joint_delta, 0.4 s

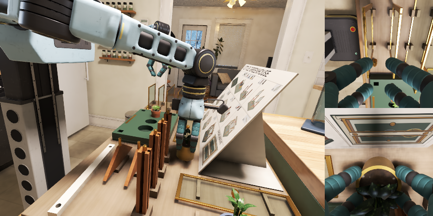R joints 82 23 -99 62 -91 77 -50, 578 -150 59, -1 0 -100, -1 -100 0, 38, tips 19 -27 130, 19 27 131, -19 27 131, -19 -27 131. L joints 91 84 -88 128 -80 86 43, 367 278 193, 0 -18 -98, 100 0 0, 14, tips 19 15 131, 19 -15 131, -19 -15 131, -19 15 131. Torso joints 724. Base. Camera 591 -596 295, -19 93 -30, 97 22 7

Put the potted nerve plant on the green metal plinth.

R525493510508509529512485t500510497i500482494m500481494r500518494 L500501500501500500500501t500500500i500500500m500500500r500500500 B500500500
